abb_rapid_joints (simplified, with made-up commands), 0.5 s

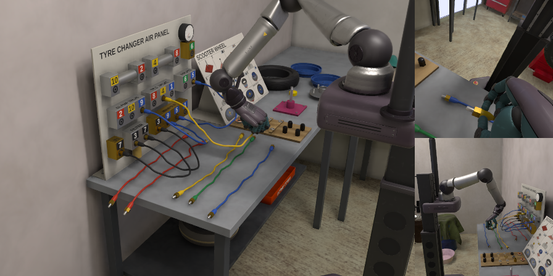R joints 30 74 44 96 120 -80 47, 411 -61 904, 9 -31 -95, -99 -10 -7, 1, tips 17 34 107, 19 56 109, 7 45 62, -10 43 56, -22 41 51. Torso joints 845. Base. Camera -173 1310 1616, 44 -78 -45, -87 -50 1
MoveAbsJ [29.5,74.5,44.2,95.9,119.6,-79.9,47.3], v10, fine, tool0;
g_MoveTo 1.5;
Set_thumb [17.1,34.2,106.7];
Set_index [19.5,56.2,108.6];
Set_middle [6.6,45.2,62.5];
Set_ring [-10.0,43.4,55.7];
Set_little [-21.8,41.4,50.8];
Set_torso [844.6];
Set_base [0.0,0.0,0.0];

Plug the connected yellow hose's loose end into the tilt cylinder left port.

MoveAbsJ [28.2,63.8,50.9,104.0,114.1,-84.4,34.0], v200, fine, tool0;
g_MoveTo 0.5;
Set_thumb [19.0,50.6,97.6];
Set_index [21.5,40.3,98.2];
Set_middle [6.6,44.4,63.0];
Set_ring [-10.2,43.7,55.5];
Set_little [-21.4,41.4,50.7];
Set_torso [845.5];
Set_base [0.1,0.0,0.0];
